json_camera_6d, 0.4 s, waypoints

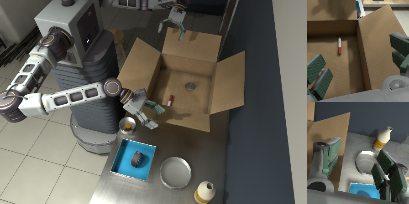R 13 70 961, 78 57 25, -37 75 -55, 70. L 91 -373 1239, -34 94 4, -93 -33 -13, 112. Camera 1997, 1 -59 -80
{"right": {"position": [0.013, 0.070, 0.961], "rotation": [0.504, -0.336, -0.795, -0.372, 0.746, -0.552], "gripper": 0.070}, "left": {"position": [0.091, -0.373, 1.239], "rotation": [0.109, 0.082, -0.991, -0.934, -0.333, -0.131], "gripper": 0.112}}

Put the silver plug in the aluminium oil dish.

{"right": {"position": [0.090, -0.024, 1.048], "rotation": [0.544, -0.383, -0.746, -0.246, 0.777, -0.579], "gripper": 0.070}, "left": {"position": [0.091, -0.373, 1.239], "rotation": [0.109, 0.080, -0.991, -0.934, -0.333, -0.129], "gripper": 0.112}}
